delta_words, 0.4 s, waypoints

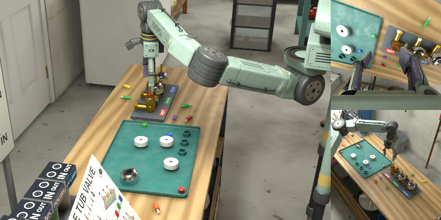R -47 695 1539, 0 100 1, -12 -1 99, 71. Camera 869, 1 47 88, 100 -1 0

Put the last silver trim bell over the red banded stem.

R left 20 down 21 near 153 ccw 7
